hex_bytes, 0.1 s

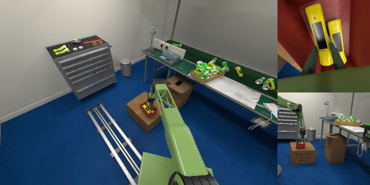R 161 1285 903, -2 100 3, -85 0 -53, 35. Base. Camera 1597, 0 73 69, 100 0 0

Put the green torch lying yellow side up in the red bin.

8077FC813800800800C4D800800800
